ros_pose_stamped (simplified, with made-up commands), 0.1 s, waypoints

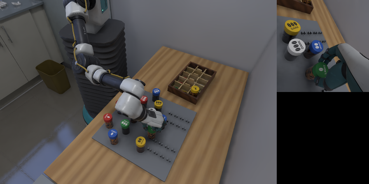R 513 -553 80, 0 0 -100, 89 45 0, 36, tips 15 20 124, 24 70 126, 6 72 125, -10 40 66, -21 39 59. Base. Camera 576 -980 757, -20 66 -72, 96 28 0
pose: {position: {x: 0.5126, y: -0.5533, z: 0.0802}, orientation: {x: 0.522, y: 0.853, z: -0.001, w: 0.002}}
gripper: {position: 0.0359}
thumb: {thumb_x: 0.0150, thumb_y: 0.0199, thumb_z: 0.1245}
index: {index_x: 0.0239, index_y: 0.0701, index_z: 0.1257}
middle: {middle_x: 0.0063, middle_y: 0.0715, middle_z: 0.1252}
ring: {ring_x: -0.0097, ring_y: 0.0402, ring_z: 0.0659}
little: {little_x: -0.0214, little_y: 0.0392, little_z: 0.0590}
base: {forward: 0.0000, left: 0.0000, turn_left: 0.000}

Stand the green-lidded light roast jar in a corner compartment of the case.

pose: {position: {x: 0.5125, y: -0.5530, z: 0.0820}, orientation: {x: 0.518, y: 0.855, z: 0.000, w: -0.001}}
gripper: {position: 0.0201}
thumb: {thumb_x: 0.0158, thumb_y: 0.0337, thumb_z: 0.1217}
index: {index_x: 0.0227, index_y: 0.0643, index_z: 0.1238}
middle: {middle_x: 0.0063, middle_y: 0.0678, middle_z: 0.1236}
ring: {ring_x: -0.0097, ring_y: 0.0402, ring_z: 0.0632}
little: {little_x: -0.0204, little_y: 0.0392, little_z: 0.0564}
base: {forward: -0.0003, left: 0.0001, turn_left: 0.000}
